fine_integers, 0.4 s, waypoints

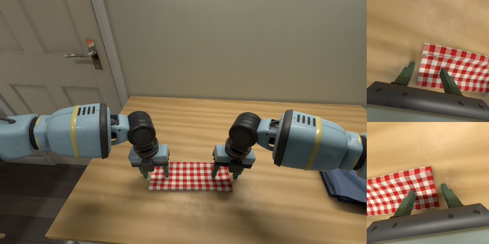R 532 -107 796, 0 10 -99, 6 -99 -10, 63. L 516 124 796, 0 -9 -100, 7 -99 9, 61. Base. Head 5 40. Camera 208 7 1292, 76 6 -65, 8 -100 0
53209,-10670,79611,-30401,-857,-5,6263,51590,12385,79587,30453,997,-4,6144,0,0,0,808,7016

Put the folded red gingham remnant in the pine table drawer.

53153,-9940,79388,-29925,-823,36,3649,51631,11662,79450,29967,1002,48,3814,-1,2,1,799,7003
